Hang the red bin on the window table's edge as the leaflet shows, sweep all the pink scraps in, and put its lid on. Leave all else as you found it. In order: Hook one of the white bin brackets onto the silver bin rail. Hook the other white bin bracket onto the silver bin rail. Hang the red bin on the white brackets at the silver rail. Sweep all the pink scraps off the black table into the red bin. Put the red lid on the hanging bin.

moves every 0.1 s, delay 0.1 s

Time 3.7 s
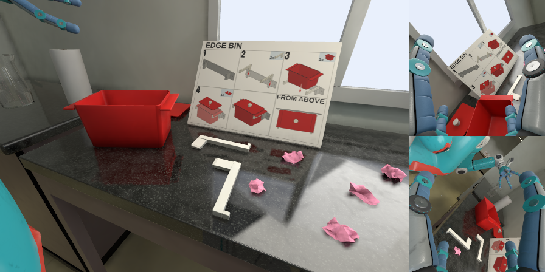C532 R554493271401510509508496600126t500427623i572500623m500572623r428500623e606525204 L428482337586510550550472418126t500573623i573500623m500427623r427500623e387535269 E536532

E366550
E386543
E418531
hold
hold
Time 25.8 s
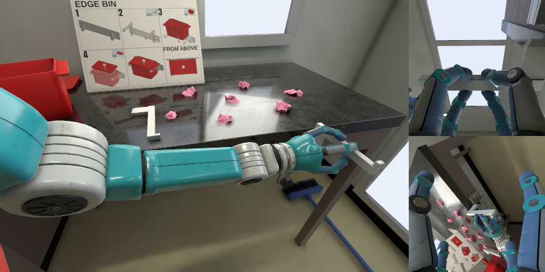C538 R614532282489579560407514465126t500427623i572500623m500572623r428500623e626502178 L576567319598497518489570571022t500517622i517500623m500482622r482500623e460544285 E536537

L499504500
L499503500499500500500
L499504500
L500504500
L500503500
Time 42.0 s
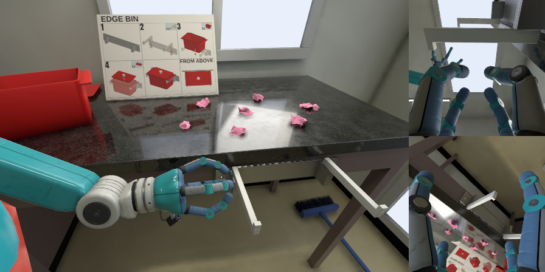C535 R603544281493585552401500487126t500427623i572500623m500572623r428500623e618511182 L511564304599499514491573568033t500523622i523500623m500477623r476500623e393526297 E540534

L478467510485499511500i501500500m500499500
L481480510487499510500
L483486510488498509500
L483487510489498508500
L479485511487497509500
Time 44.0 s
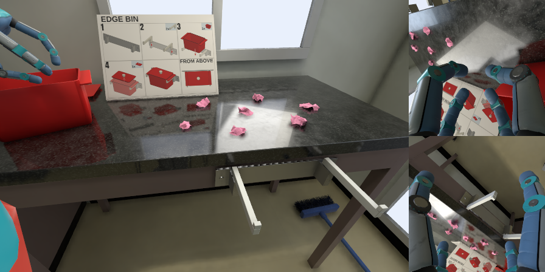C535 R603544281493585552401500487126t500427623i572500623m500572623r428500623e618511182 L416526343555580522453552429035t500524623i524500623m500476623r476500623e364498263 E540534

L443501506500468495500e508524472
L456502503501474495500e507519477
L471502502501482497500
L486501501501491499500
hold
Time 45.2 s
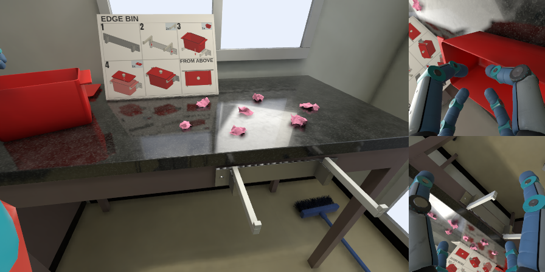C535 R603544281493585552401500487126t500427623i572500623m500572623r428500623e618511182 L392527346545577545493553416035t500524623i524500623m500476623r476500623e367506253 E540534

L500500500r501500500
L504507500t500498500i496500499m500504499r504500499
L508516500500501500500t500491497i486500495m500514495r514500495
L511525500t500498500i496500499m500504499r504500499
L513530502t500492497i488500495m500512495r512500495
L512530504t500499502i501500503m500499503r499500503
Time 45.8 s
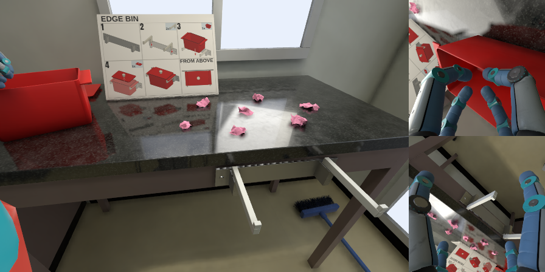C535 R603544281493585552401500487126t500427623i572500623m500572623r428500623e618511182 L396535346545577545492553416023t500519622i517500621m500483621r484500621e369511252 E540534

L510525505i501500503m500499503r499500503
L506517504t500499502i502500503m500498503r498500503
L503509503t500496501i497500501m500503501r503500501
L501503501t500495500i496500500m500505500r505500500
Lt500495500i495500500m500505500r505500500
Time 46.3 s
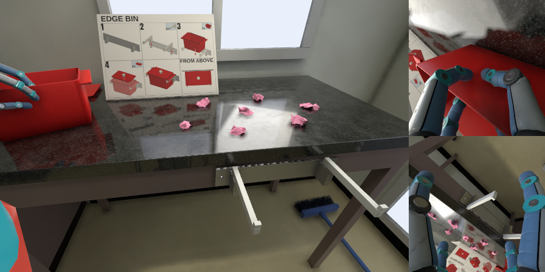C535 R603544281493585552401500487126t500427623i572500623m500572623r428500623e618511182 L400545348545577544492553416017t500515623i515500623m500485623r485500623e372515253 E540534

L500499500t500494500i495500500m500505500r505500500
Lt500495500i495500500m500505500r505500500
Lt500495500i495500500m500505500r506500500
Lt500498499i498500499m500503499r503500499
Lt500488492i483500489m500517489r518500488
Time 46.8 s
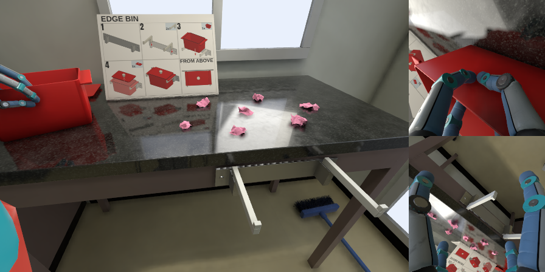C535 R603544281493585552401500487126t500427623i572500623m500572623r428500623e618511182 L400546348545577545492553416005t500509624i510500624m500490624r490500624e372515253 E540534

Lt500478484i470500476m500530476r530500475
Lt500473478i465500467m500535466r536500465
L500497499t500475480m500534468r535500467
L500491499i466500469r534500469
L500482499
L500469500
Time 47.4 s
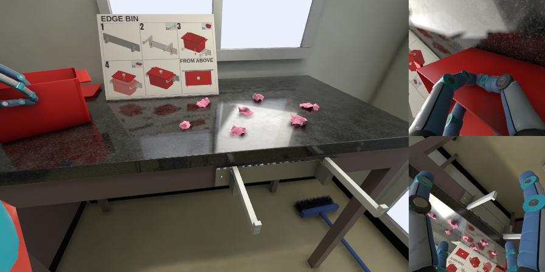C535 R603544281493585552401500487126t500427623i572500623m500572623r428500623e619511182 L400544348545577544492553416001t500507622i508500622m500493622r493500622e371514253 E540534

L499461499
L499465499
L500476499
L500487500
hold
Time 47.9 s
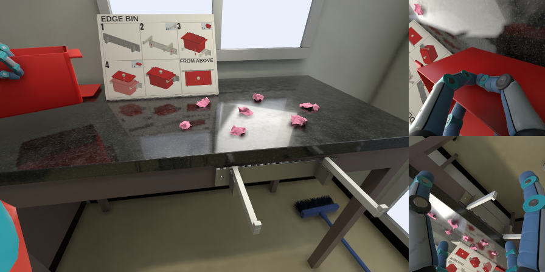C535 R603544281493585552401500487126t500427623i572500623m500572623r428500623e618511182 L400528348545577544492553415001t500507622i508500622m500493622r493500622e367507256 E540534

hold
hold
hold
hold
L499498499
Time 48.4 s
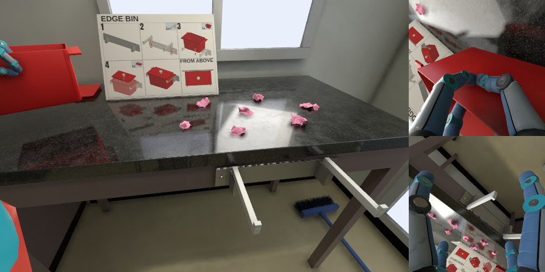C535 R603544281493585552401500487126t500427623i572500623m500572623r428500623e618511182 L400528348545577544492553415001t500507622i508500622m500493622r493500622e367507256 E540534

hold
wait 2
L507499498501505500500
L517499495501510500500
L533499492501519501500
L546499489501526501500
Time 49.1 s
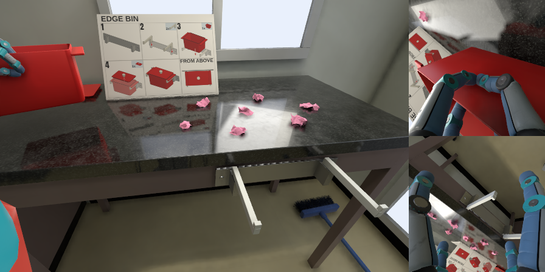C535 R603544281493585552401500487126t500427623i572500623m500572623r428500623e619511182 L405528347550577540484553417001t500507622i508500622m500493622r493500622e368508258 E540534

L554499487501530500500
L558499486500531500500
L560499486500529500500
L559498485501525500500
L559498485501523500500
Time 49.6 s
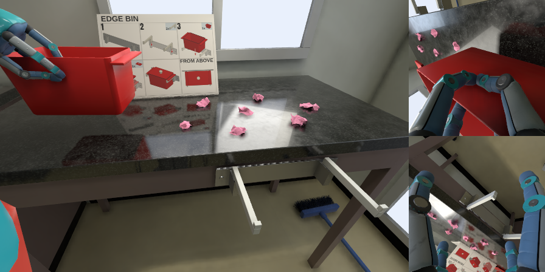C535 R603544281493585552401500487126t500427623i572500623m500572623r428500623e618511182 L436529339563577509443553437001t500507622i508500622m500493622r493500622e370508275 E540534

L560498485501521500500
L559497486501518500500
L559496486501516499500
L559495485501513499500
L560495485500511499500e533503545
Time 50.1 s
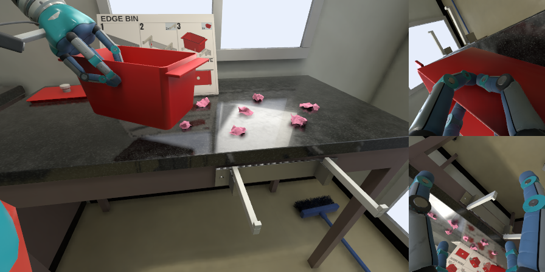C535 R603544281493585552401500487126t500427623i572500623m500572623r428500623e618511182 L468528330562577487425554462001t500507622i508500622m500493622r493500622e380506299 E540534

L560496485500509499500e539507543
L560496485501507499500e544509540
L560496484e548512535
L560497482
L559498480500498499500
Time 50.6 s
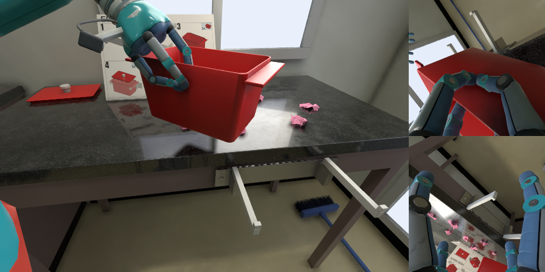C535 R603544281493585552401500487126t500427623i572500623m500572623r428500623e618511182 L500528322560577479421554472001t500507622i508500622m500493622r493500622e405511320 E540534

L559500479500495499500
L558502477501490498500
L556504474501487498500e559524502
L554507471500482499500e562527493
L553510469500477499500
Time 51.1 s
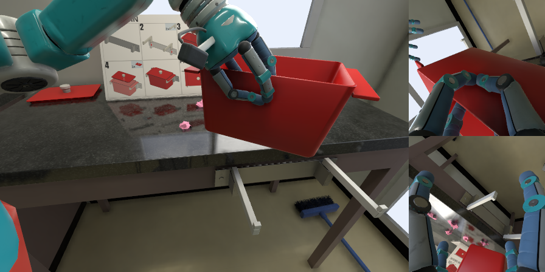C535 R603544281493585552401500487126t500427623i572500623m500572623r428500623e618511182 L531530309563577489426555460001t500507622i508500622m500493622r493500622e437521324 E540534

L549514467501472499500
L544517466501468499500
L533521472501473499500
L521525480500482499500
L509525491500491499500t500476481i466500468r533500470
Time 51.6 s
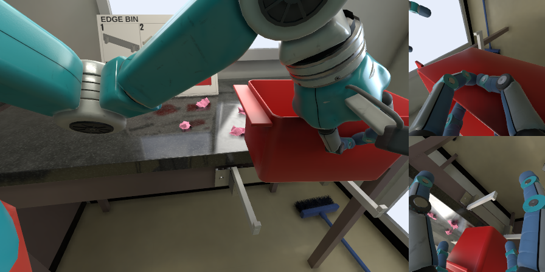C535 R603544281493585552401500487126t500427623i572500623m500572623r428500623e618511182 L554541294561576520453556432001t500507622i508500622m500493622r493500622e463533309 E540534

L502520497
L500510499
L499502499
hold
hold
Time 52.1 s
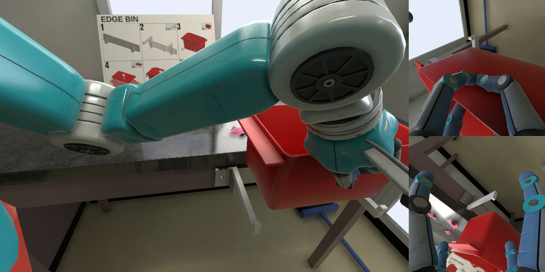C535 R603544281493585552401500487126t500427623i572500623m500572623r428500623e618511182 L556548293561576523457556429001t500507622i508500622m500493622r493500622e462536306 E540534

hold
hold
hold
L499497499
hold
hold
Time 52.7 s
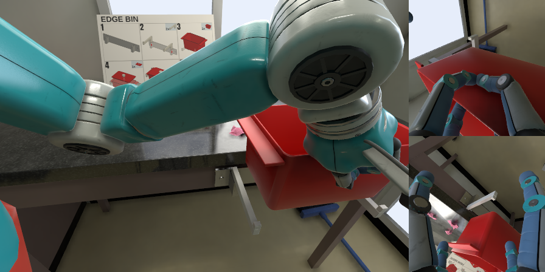C535 R603544281493585552401500487126t500427623i572500623m500572623r428500623e618511182 L555548293561576523457556429001t500507622i508500622m500493622r493500622e462536307 E540534

hold
L500505501
L500514503
L499526506
L500533507
L499537505
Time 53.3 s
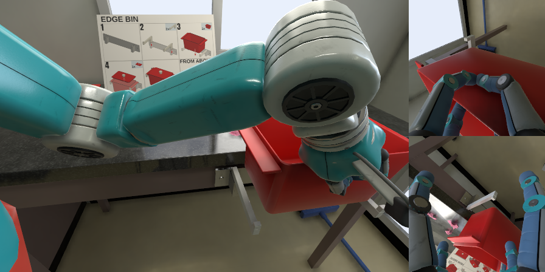C535 R603544281493585552401500487126t500427623i572500623m500572623r428500623e618511182 L556557295561576523457556429001t500507622i508500622m500493622r493500622e458538305 E540534

L499537502501500499500e487507494
L499537501
L499535502
L499530501
L499524501
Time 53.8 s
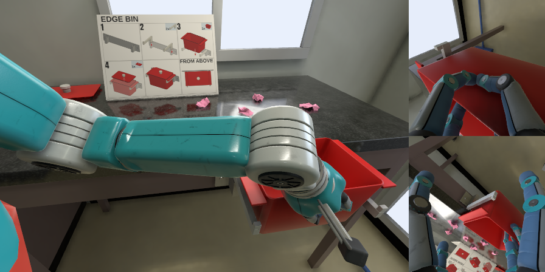C535 R603544281493585552401500487126t500427623i572500623m500572623r428500623e618511182 L555577296561576523457556429001t500507622i508500622m500493622r493500622e452542301 E540534

L500518501
L499513501
L499508501
L499505500
hold
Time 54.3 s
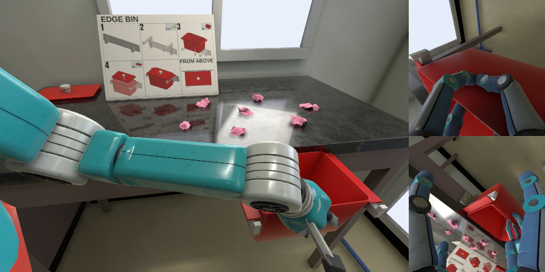C535 R603544281493585552401500487126t500427623i572500623m500572623r428500623e618511182 L556585297562575523457557430000t500506622i508500622m500493622r493500622e452543299 E540534

hold
hold
L499502501500500501500t500487492i480500486m501520486r519500487
L499501501t500500501i499500500m500501500r501500500
Lt500501500i501500500m500499500r499500500
Lt500502500i503500500m500498500r498500500
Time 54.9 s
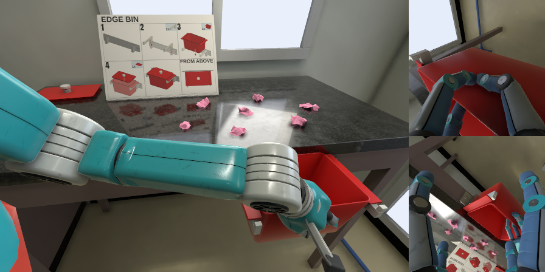C535 R603544281493585552401500487126t500427623i572500623m500572623r428500623e618511182 L556585297562575523457557430004t500508623i509500623m500491623r491500623e452543299 E540534

Lt500503499i503500499m500497499r497500499
L499500500t500508500i508500500m500492500r492500500
L497493499t500514500i513500500m500487500r486500500
L495483498t500514500i511500501r489500501
L493471497t500506501i506500501m500494501r494500501e497495510
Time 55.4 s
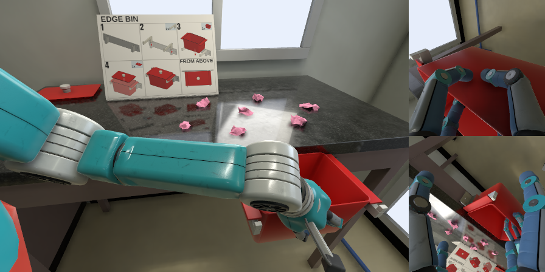C535 R603544281493585552401500487126t500427623i572500623m500572623r428500623e618511182 L555582297561576523457557430028t500521623i520500622m500480622r480500623e451543299 E540534

L490462497500501500500t500503501i505500501m500495501r495500501
L484455500502507501500t500509500i511500500m500489500r489500500
L476453505505514503500t500513500i515500500m500486500r485500500
L466457511510523504500i512500500m500488500
L458463517515530504500t500506500e459454548
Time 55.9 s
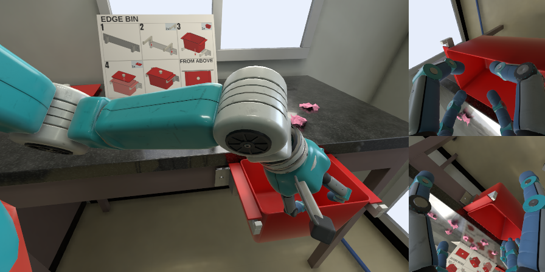C535 R603544281493585552401500487126t500427623i572500623m500572623r428500623e618511182 L544560299563576516442560445055t500535623i534500623m500467623r466500623e443533313 E540534

L457466523518533503500e452444546
L460468527520533501500e451439537
L465471530522532499500
L468475533524531497500
L470480535525529496500
